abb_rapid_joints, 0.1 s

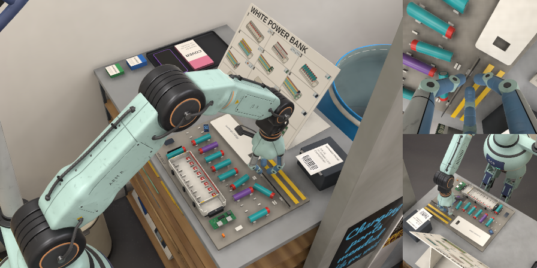R joints -6 41 80 -1 51 5, 572 61 49, 1 0 -100, 100 3 1, 16, tips 0 -16 147, 14 8 147, -13 8 147. Torso joints 275. Base. Camera 40 -531 1062, 32 59 -74, 88 -48 0
MoveAbsJ [-6.0,40.9,80.2,-1.4,50.7,5.0], vmax, fine, tool0;
g_MoveTo 15.9;
Set_thumb [0.0,-16.3,146.6];
Set_index [14.0,8.0,146.6];
Set_middle [-13.3,7.8,147.0];
Set_torso [274.8];
Set_base [0.0,0.0,0.0];

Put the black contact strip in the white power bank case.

MoveAbsJ [-6.1,42.3,80.2,-1.6,49.4,5.3], vmax, fine, tool0;
g_MoveTo 15.5;
Set_thumb [0.0,-15.5,146.4];
Set_index [14.2,7.9,146.6];
Set_middle [-14.0,8.3,147.0];
Set_base [-0.2,-0.1,0.0];
